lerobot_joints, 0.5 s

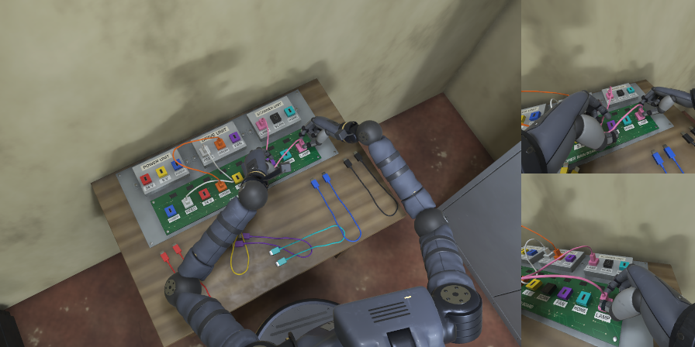R joints 45 23 -31 71 68 -58 16, 672 -96 56, -11 64 -76, 98 20 2, 2, tips 16 35 124, 16 60 125, 7 45 63, -10 43 56, -22 42 51. L joints 52 27 -47 108 35 -78 78, 593 32 154, 10 -54 -83, -98 -19 0, 13, tips 15 -27 125, 15 -67 126, 6 -44 74, -10 -40 66, -22 -39 60. Torso joints 663. Base. Camera 102 250 1489, 33 -12 -94, -28 -96 3
{"right_j1.pos": 45.4, "right_j2.pos": 22.7, "right_j3.pos": -31.5, "right_j4.pos": 70.7, "right_j5.pos": 68.2, "right_j6.pos": -57.9, "right_j7.pos": 16.2, "right_grip.pos": 2, "right_thumb_x.pos": 15.7, "right_thumb_y.pos": 35.1, "right_thumb_z.pos": 124.0, "right_index_x.pos": 15.8, "right_index_y.pos": 60.2, "right_index_z.pos": 124.8, "right_middle_x.pos": 6.6, "right_middle_y.pos": 44.7, "right_middle_z.pos": 62.5, "right_ring_x.pos": -10.0, "right_ring_y.pos": 43.1, "right_ring_z.pos": 56.1, "right_little_x.pos": -21.9, "right_little_y.pos": 41.6, "right_little_z.pos": 50.6, "left_j1.pos": 51.5, "left_j2.pos": 26.7, "left_j3.pos": -46.7, "left_j4.pos": 107.6, "left_j5.pos": 34.9, "left_j6.pos": -77.8, "left_j7.pos": 78.4, "left_grip.pos": 14, "left_thumb_x.pos": 15.3, "left_thumb_y.pos": -27.1, "left_thumb_z.pos": 124.6, "left_index_x.pos": 14.9, "left_index_y.pos": -66.9, "left_index_z.pos": 125.6, "left_middle_x.pos": 6.1, "left_middle_y.pos": -43.7, "left_middle_z.pos": 74.1, "left_ring_x.pos": -10.1, "left_ring_y.pos": -40.2, "left_ring_z.pos": 65.9, "left_little_x.pos": -21.5, "left_little_y.pos": -38.7, "left_little_z.pos": 59.6, "t1.pos": 662.8, "forward.pos": 0.0, "left.pos": 0.0, "turn_left.pos": 0.0}

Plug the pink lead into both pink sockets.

{"right_j1.pos": 44.9, "right_j2.pos": 22.5, "right_j3.pos": -31.6, "right_j4.pos": 70.0, "right_j5.pos": 68.2, "right_j6.pos": -57.3, "right_j7.pos": 15.4, "right_grip.pos": 0, "right_thumb_x.pos": 20.1, "right_thumb_y.pos": 67.5, "right_thumb_z.pos": 108.0, "right_index_x.pos": 22.6, "right_index_y.pos": 26.7, "right_index_z.pos": 106.6, "right_middle_x.pos": 6.5, "right_middle_y.pos": 44.9, "right_middle_z.pos": 63.3, "right_ring_x.pos": -10.1, "right_ring_y.pos": 43.3, "right_ring_z.pos": 56.1, "right_little_x.pos": -21.5, "right_little_y.pos": 41.6, "right_little_z.pos": 50.5, "left_j1.pos": 51.5, "left_j2.pos": 26.6, "left_j3.pos": -46.7, "left_j4.pos": 107.4, "left_j5.pos": 35.0, "left_j6.pos": -77.7, "left_j7.pos": 78.3, "left_grip.pos": 14, "left_thumb_x.pos": 15.2, "left_thumb_y.pos": -27.0, "left_thumb_z.pos": 124.8, "left_index_x.pos": 14.6, "left_index_y.pos": -66.5, "left_index_z.pos": 125.5, "left_middle_x.pos": 6.0, "left_middle_y.pos": -43.9, "left_middle_z.pos": 74.3, "left_ring_x.pos": -10.1, "left_ring_y.pos": -40.3, "left_ring_z.pos": 65.7, "left_little_x.pos": -21.8, "left_little_y.pos": -39.5, "left_little_z.pos": 59.0, "t1.pos": 662.6, "forward.pos": 0.0, "left.pos": 0.0, "turn_left.pos": 0.0}
